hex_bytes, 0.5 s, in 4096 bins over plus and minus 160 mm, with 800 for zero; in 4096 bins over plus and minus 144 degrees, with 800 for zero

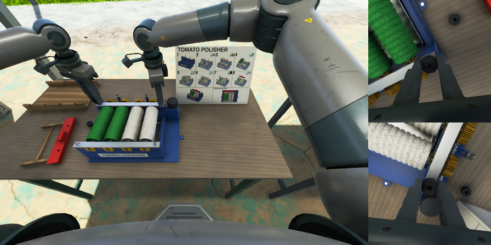R -106 421 453, 0 100 0, -24 0 97, 27. L -390 420 452, 0 100 0, -94 0 34, 27. Base. Head 0 52. Camera 566, 0 79 61, 100 0 0

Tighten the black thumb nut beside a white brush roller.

800800800800800804FFF800800800800800803FFF800800800800800
